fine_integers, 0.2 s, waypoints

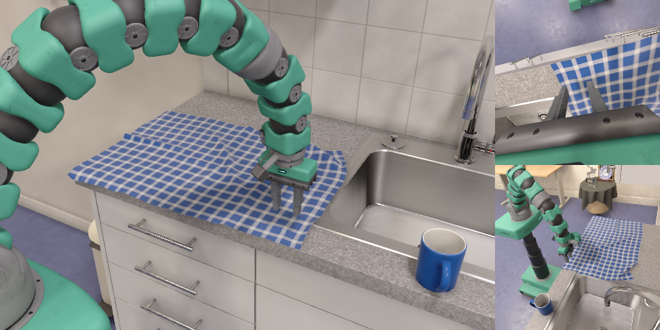R 568 -247 69, 6 1 -100, -1 100 0, 36. Camera -257 -625 713, 74 43 -51, 49 -87 -1
56794,-24665,6889,-135,30770,76,3568

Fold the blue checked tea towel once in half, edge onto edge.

55184,-27115,4747,-32,31120,-56,3568
